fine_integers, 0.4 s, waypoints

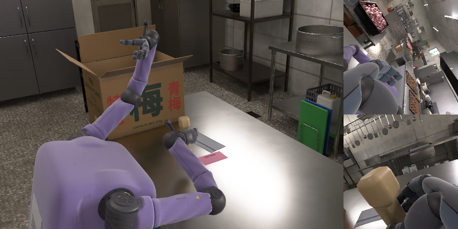R 558 130 171, 21 85 -49, 97 -22 3, 32, tips 17 15 105, 26 62 106, 7 62 106. L 365 207 566, -97 -22 12, -16 92 36, 83, tips 17 11 104, 26 -92 107, 7 -92 107. Camera -111 -1134 901, 40 82 -40, 89 -45 -5
55816,12997,17051,-17712,-14390,-10660,3170,1706,1504,10548,2632,6232,10648,718,6236,10649,36515,20699,56641,4257,-13890,-1217,8260,1680,1081,10423,2632,-9180,10655,718,-9180,10655

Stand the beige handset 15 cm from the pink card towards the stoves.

54985,13840,13974,-17064,-13107,-11483,1675,1995,4643,9541,2632,4046,9749,718,4949,10250,36499,20681,56659,4261,-13890,-1225,8260,1681,1081,10424,2632,-9178,10656,718,-9178,10656
